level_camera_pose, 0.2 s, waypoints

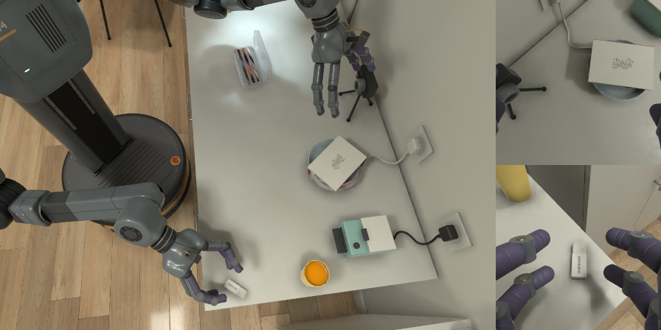R -46 842 65, 70 58 -41, -49 -2 -87, 57, tips 22 -38 176, 22 38 176, -22 38 176, -22 -38 176. L 269 675 529, 45 82 -35, -62 0 -79, 151, tips 22 92 173, 22 -92 173, -22 -92 173, -22 92 173. Camera 1664, 1 91 41, 100 -1 0
R489710266570558459451498413057t500500500i500500500m500500500r500500500 L567669382545582465438500421151t500500500i500500500m500500500r500500500

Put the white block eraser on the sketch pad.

R494711262570558458449500414057t500499500 Lt500500501r500501500
